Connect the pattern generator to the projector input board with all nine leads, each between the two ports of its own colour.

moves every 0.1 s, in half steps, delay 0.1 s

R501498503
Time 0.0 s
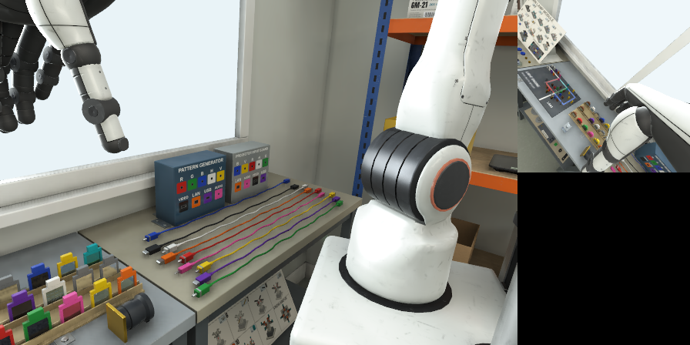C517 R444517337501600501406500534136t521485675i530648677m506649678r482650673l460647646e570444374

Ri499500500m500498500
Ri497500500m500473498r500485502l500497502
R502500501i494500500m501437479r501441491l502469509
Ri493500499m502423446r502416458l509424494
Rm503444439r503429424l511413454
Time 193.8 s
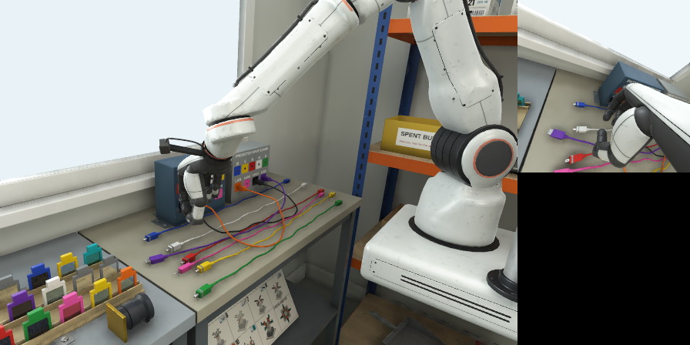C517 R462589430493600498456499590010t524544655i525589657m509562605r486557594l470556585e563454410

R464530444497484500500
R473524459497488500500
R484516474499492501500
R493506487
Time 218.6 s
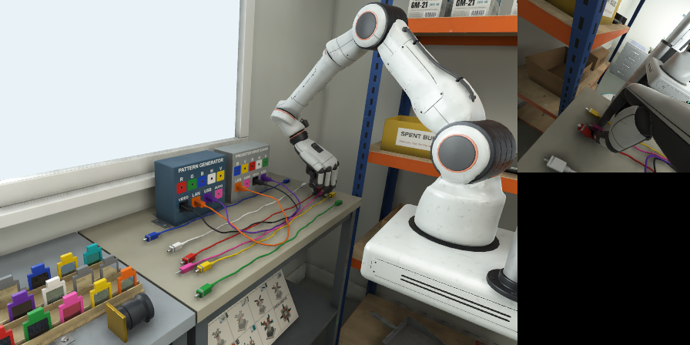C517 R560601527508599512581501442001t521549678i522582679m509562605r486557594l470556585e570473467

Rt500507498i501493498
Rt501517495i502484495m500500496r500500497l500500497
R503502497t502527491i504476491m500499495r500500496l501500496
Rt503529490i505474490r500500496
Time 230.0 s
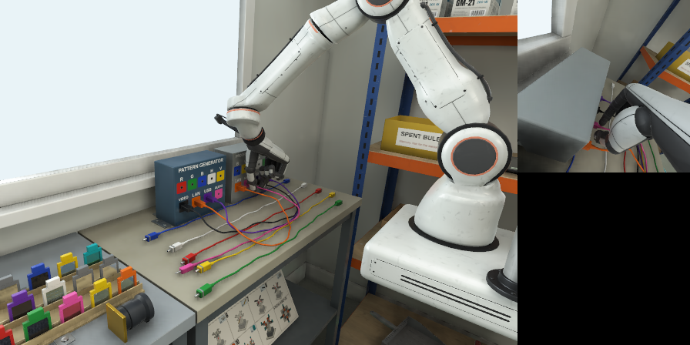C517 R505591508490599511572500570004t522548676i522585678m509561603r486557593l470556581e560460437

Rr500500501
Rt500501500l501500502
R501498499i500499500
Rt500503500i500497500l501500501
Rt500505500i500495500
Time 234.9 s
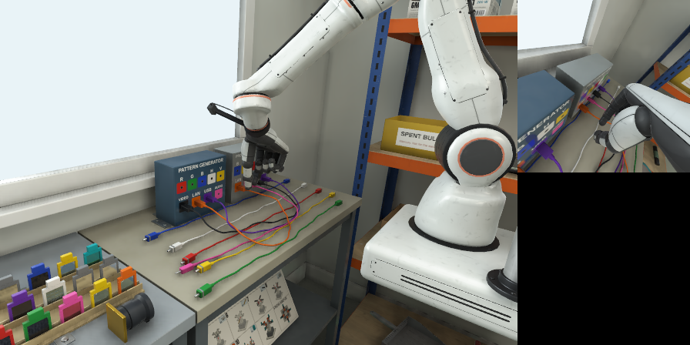C517 R498580481488599506541499591003t522548677i522584678m509562606r486557594l469556585e573450422

R481502444499464501500
R479502446499464501500
R481502447499466501500
R481502447499464501500
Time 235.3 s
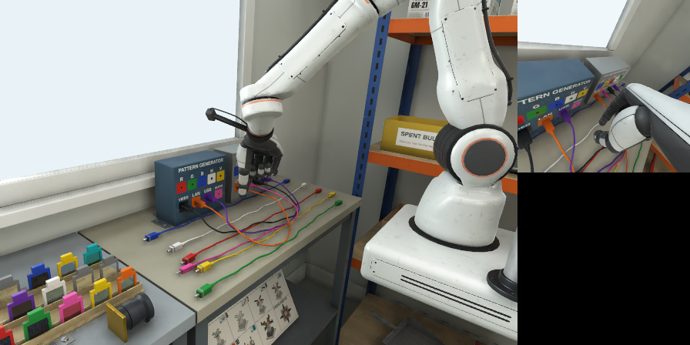C517 R494581470486599503518499598003t522548677i522584678m509562606r486557594l469556585e576449419

R481502447499464501500
R481502447499464501500
R481504447499464501500
R479502448499464501500
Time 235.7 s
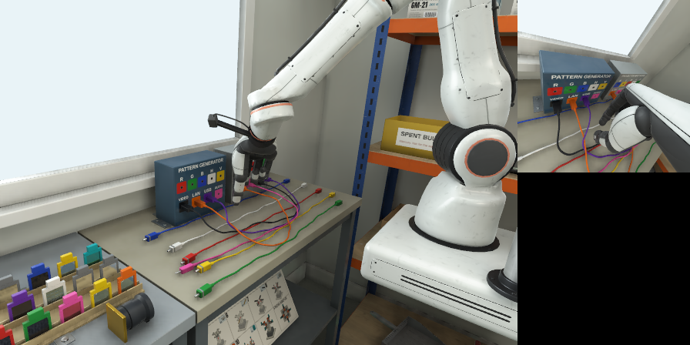C517 R489582457486599499487500599003t522548677i522584678m509562606r486557594l469556585e581447415

R479502448499464501500
R481502447499464501500
R481504447500464500500
R479504446499466501500
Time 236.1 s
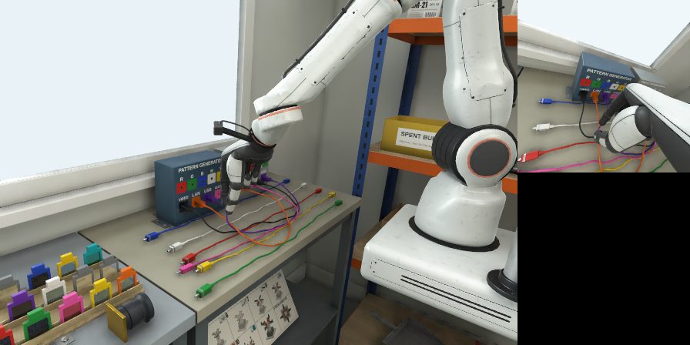C517 R484583446487599495463500593003t522548677i522584678m509562606r486557594l469556585e582446414

R477508440499466501500
R475510435499464501500
R471512431499464501500
R470516427499466501500
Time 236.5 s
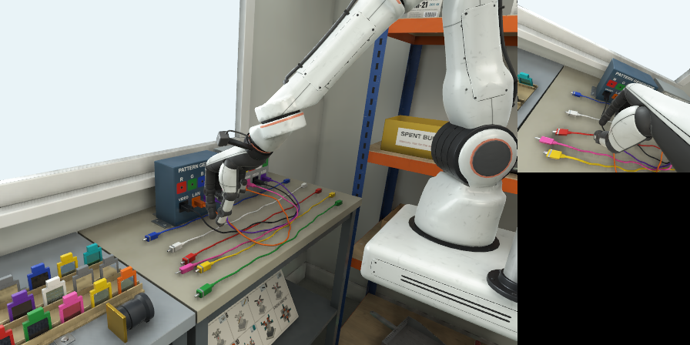C517 R479585432489599492440500580003t522548677i522584678m509562606r486557594l469556585e582447413

R473518430497470500500
R475518438497476500500
R480512455499482501500
R488506473499490501500
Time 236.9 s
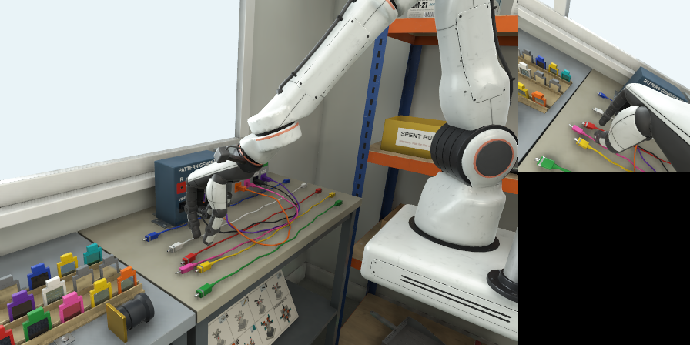C517 R473589417492599490424500565003t522548677i522584678m509562606r486557594l469556585e576448410

R498502489499496501500
hold
R501498501499500501500
hold
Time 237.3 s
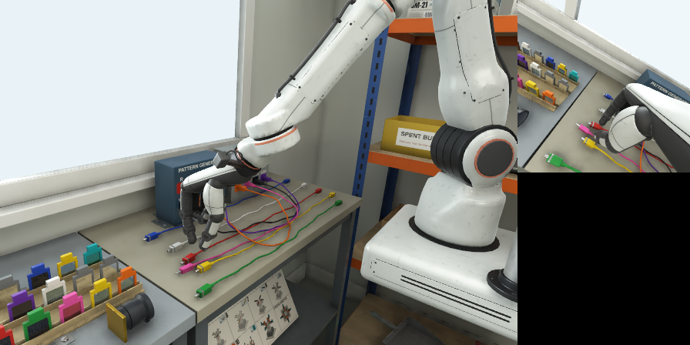C517 R472590414491599489422500563003t522548677i522584678m509562606r486557594l469556585e575449410

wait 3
R501498501
hold
hold
R493504490500504500500
R484510477500506500500
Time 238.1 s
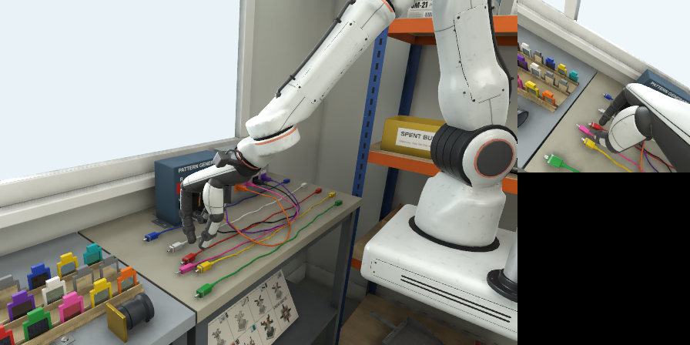C517 R472590414491599489422500563003t522548677i522584678m509562606r486557594l469556585e575449410

R474516464500510500500
R469520458500512500500
R477526467500508500500
R488532481499506501500
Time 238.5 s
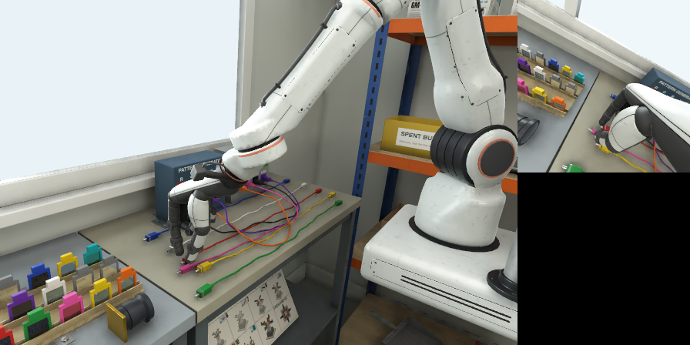C517 R465595406491599490427501568003t522548677i522584678m509562606r486557594l469556585e567452406

R497528494
R501520499
R500514500
R501512501
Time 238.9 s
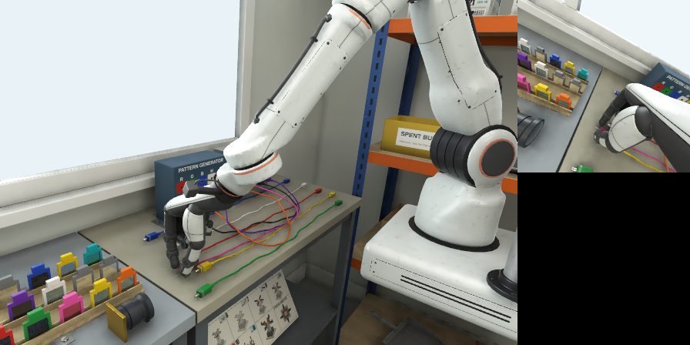C517 R464601405490599489429501570003t522548677i522584678m509562606r486557594l469556585e561456404

hold
hold
hold
R507502504t499500500
R511500509
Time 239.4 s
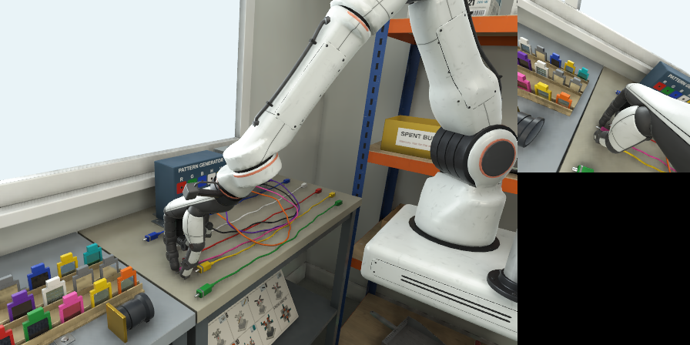C517 R464601405490599489429501570003t522549677i522584678m509562606r486557594l469556585e560456404

R514498515
R515500516
R514502515
R512504510
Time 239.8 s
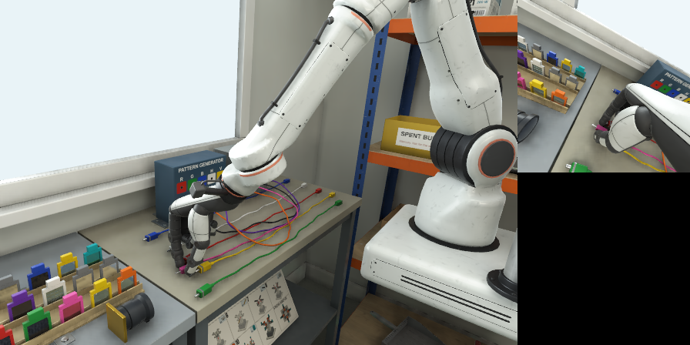C517 R467601407490599489428501570002t522549677i522584678m509561606r486557594l469556585e562455405

Rt498499500
hold
Rt496498500
Rt495498500
hold
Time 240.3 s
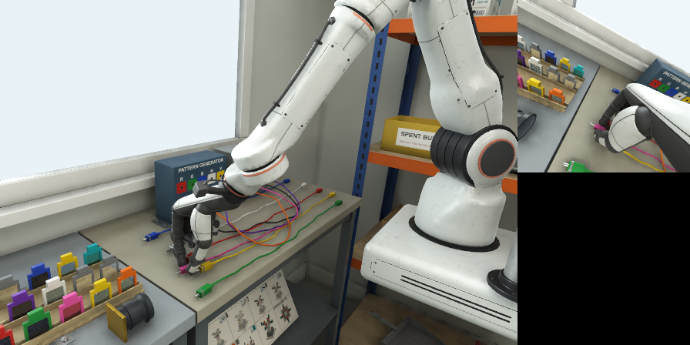C517 R467601408490599489429501570002t523550676i522584678m509561606r486557594l469556585e562455405

Rt495498500
hold
hold
Rt498500500i500498500m500500499
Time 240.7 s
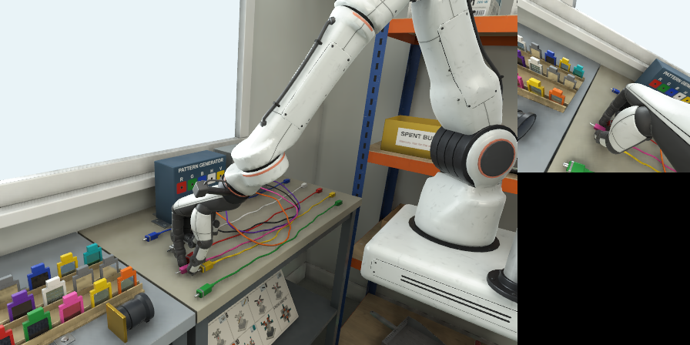C517 R467601408490599489429501570002t521550676i522584678m509561606r486557594l469556585e562455405

Rt500507499i501492498m500500496r500500497l501500498
Rt501515496i502485495m500499495r500500496l501501496
Rt503523492i504478491m500500495r500500496
Rt502523492m500500495r500500496l501501496
Rt502523492m500500495r500500496l501501497
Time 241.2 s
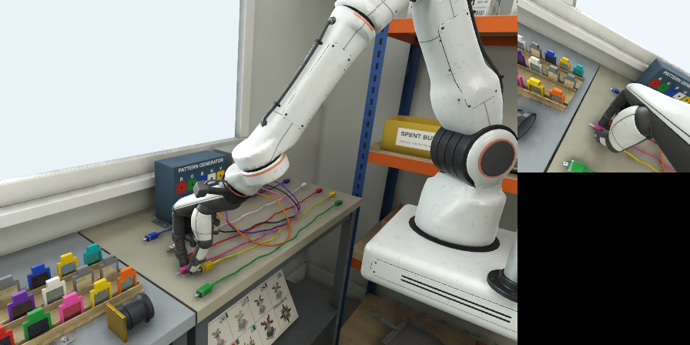C517 R468601408490599489429501570000t522552676i523579677m509561601r486557590l470556581e562455405

Rm500500496r500500496l501501497
Rm500500496r500501496l500501497
R501498501500500500500m500500496r500501496l500501497
Rm500500496r499501496l500501497
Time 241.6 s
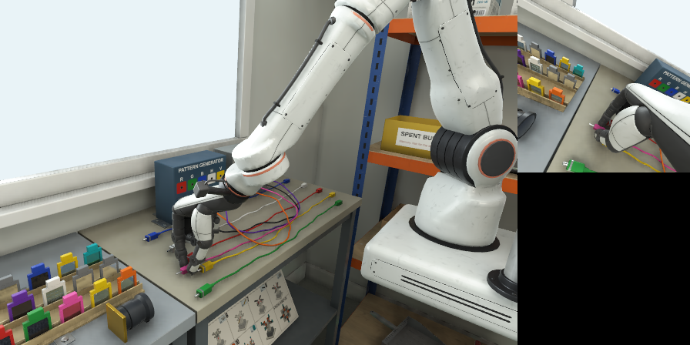C517 R468601408490599489429501570000t522552676i524579677m509562596r486558586l470558577e562455405

Rm500500496r499501496l500501497
hold
Rm500501497r500502498l500501498
Rt501512496i501489496m500501499r500501500l500500499
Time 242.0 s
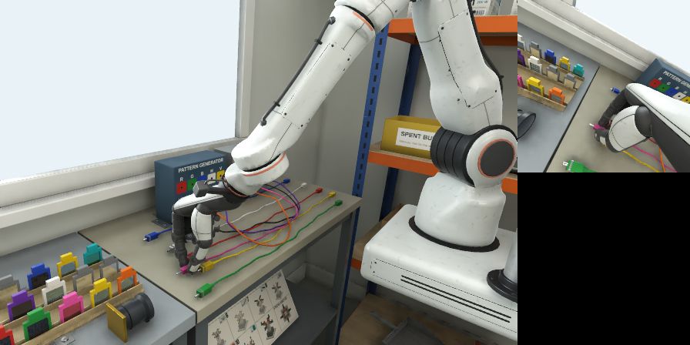C517 R468601408490599489429501570000t522553676i524579677m509562591r486559581l469559573e563455405

Rt500501500i500499500m500500501r500500501l500500501
Rt500499500i500501500m500499502r500499501
Rt500498500i500501500
Rt500498500i500501500
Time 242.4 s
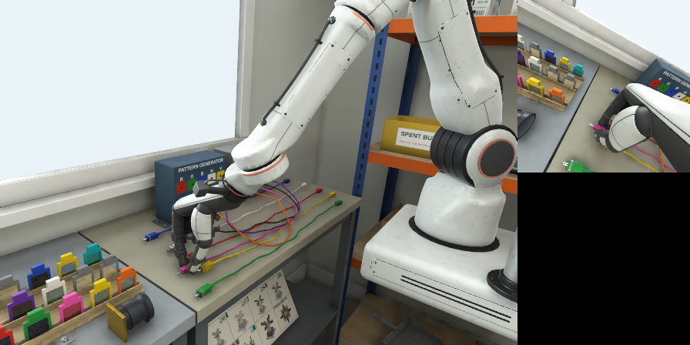C517 R468601408490599489429501570000t522551676i524581677m509562591r486559581l469559574e563455405

Rt500498500i500502500
hold
Rt500498500
Ri500500499
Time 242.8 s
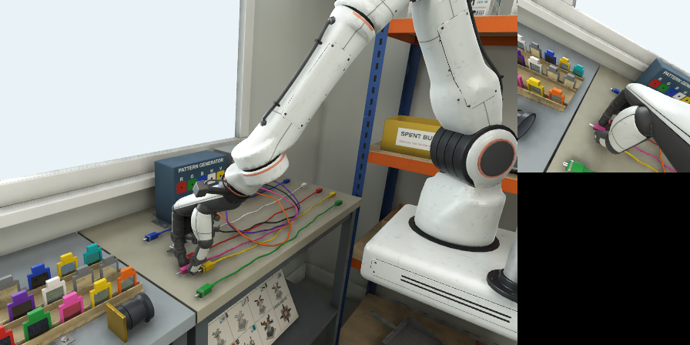C517 R468601408490599489429501570002t522550676i524583677m509562592r486559581l469559574e563455405

Ri500499500
Ri500499500
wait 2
R501504501
R501506501501500501500
Rt501499500
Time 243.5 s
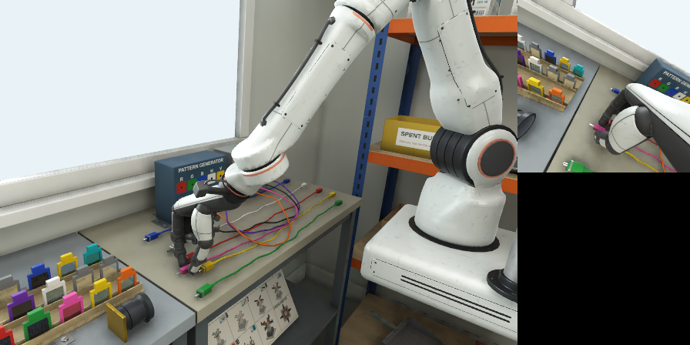C517 R468601408490599489429501570002t521549676i524583677m509562591r486559581l469559574e562455405

hold
hold
R501506501t500502501i499499501m500500514r500498512l501496511
hold
Ri499498501
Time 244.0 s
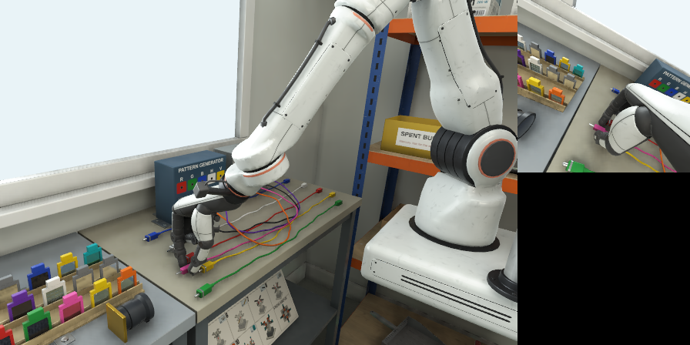C517 R468601408490599489429501570002t521548676i524583677m509561594r486558584l469558576e562455405

Rt500504500i500496500
Rt500505500i500495500
Ri500498500
Rt501506498i501494498l501500499
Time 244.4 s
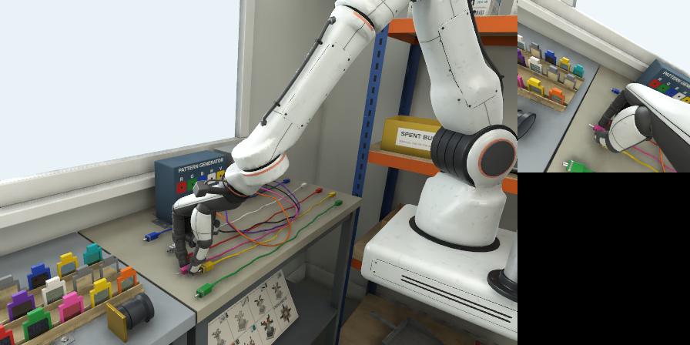C517 R468601408490599489429501570000t521549677i523580679m509562605r486557593l469555585e562455405

Rt502515495i503485494m500500496r500501497l501501497
Rt502524491i504477490r500500496l501501496
Rt503526491i504477491m500500495r500500496
Rm500500495r500500496l501501496
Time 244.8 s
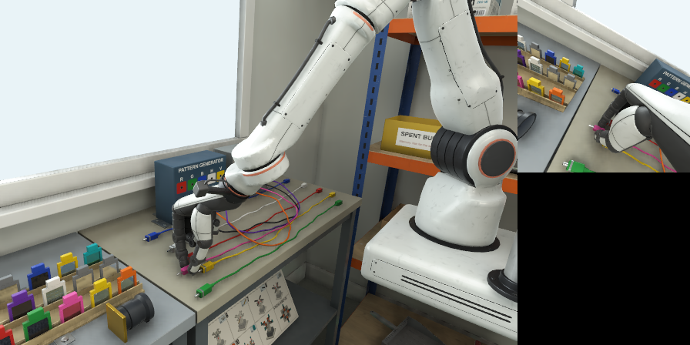C517 R468601408490599489429501570000t521550677i523577678m509562602r486557591l470556582e562455405

Ri504479491r500500496
Rm500500496r500501496l501501497
Rm500500496r500501496l500501497
hold
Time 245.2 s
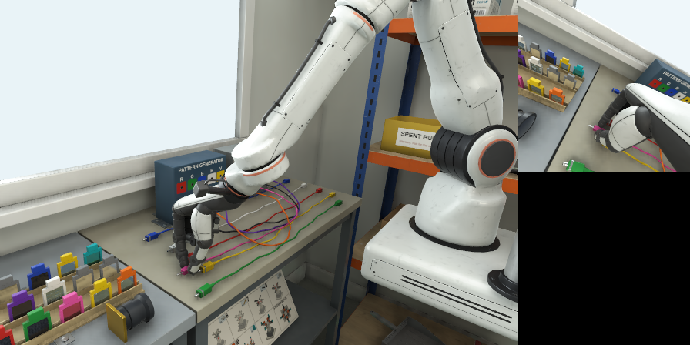C517 R468601408490599489429501570000t521550677i524577678m509562597r486557586l470557578e562455405

R503500503m500500496r499501496l500501497
R503486503m500500496l500501497
R503468506501502501500
R507454510501506501500t503519493i502485494m500501497r500502498l500501498
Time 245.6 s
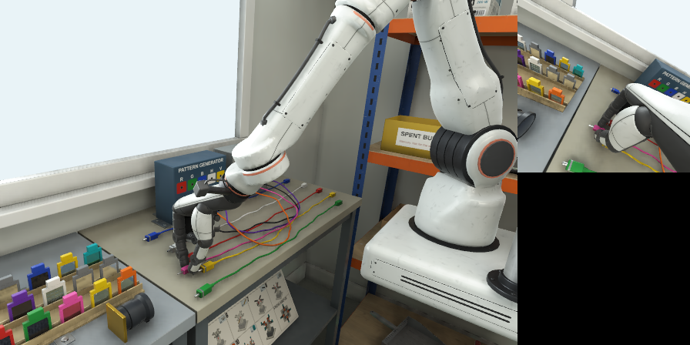C517 R468600408490599489429501570000t521551677i524577678m509562592r486558582l470559574e563454405

R513458520500514500500t502512496i501492497r500502498
R517472530500524500500t502513496i501490497m500502498
R521482540500530500500t502515495i502486495r499502499
R525484545500534500500t502517495i502483494
